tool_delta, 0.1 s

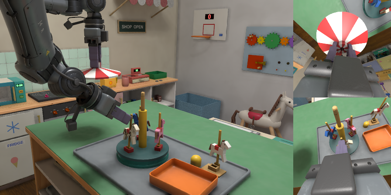R -60 254 687, 62 61 49, 63 -1 -78, 0. L -182 124 904, 0 100 0, -4 0 -100, 35. Base. Camera 398, 0 27 96, 100 -1 0

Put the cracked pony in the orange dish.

R507500495500500500501 L500500499500500500486 B500500500
